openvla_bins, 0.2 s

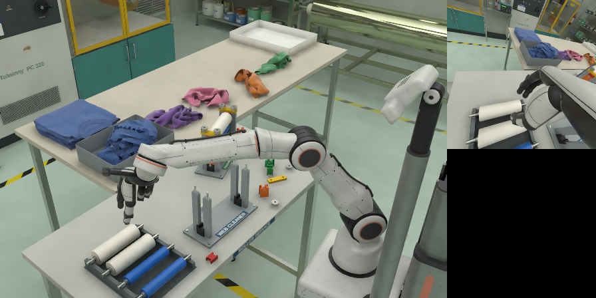R -300 189 1442, -23 88 42, -27 -47 84, 56, tips 21 28 177, 34 105 178, 9 105 178, -14 57 94, -30 55 85. Base. Camera 1103, 0 -84 -54

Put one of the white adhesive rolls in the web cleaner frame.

115 145 137 132 102 86 104 128 128 128 128 128 128 128 128 128 128 128 128 128 128 128 128 128 128
